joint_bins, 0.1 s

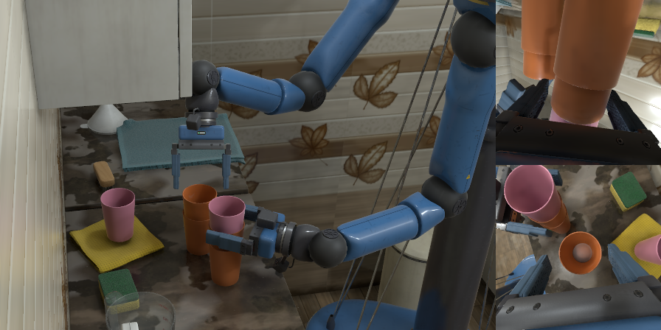R joints -24 38 80 24 -100 131, 604 108 166, 8 47 -88, 99 -17 0, 94. L joints 21 -4 98 89 -50 -86, 584 223 142, 87 -50 3, 50 87 0, 94. Torso joints 718. Camera 839 1440 1073, -21 -82 -54, -97 22 4

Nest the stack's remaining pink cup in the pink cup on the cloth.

124 127 138 124 127 145 255 128 129 124 131 128 123 146 128
